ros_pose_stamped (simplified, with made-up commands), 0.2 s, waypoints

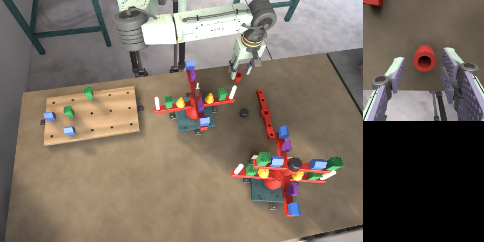R 582 285 54, 0 0 -100, 6 -100 0, 47. Camera 1126 -23 776, -45 8 -89, 13 99 2
pose: {position: {x: 0.5822, y: 0.2850, z: 0.0539}, orientation: {x: 1.000, y: 0.029, z: -0.001, w: 0.000}}
gripper: {position: 0.0466}

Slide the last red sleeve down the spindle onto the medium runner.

pose: {position: {x: 0.5823, y: 0.2832, z: 0.0355}, orientation: {x: 1.000, y: 0.028, z: 0.000, w: 0.000}}
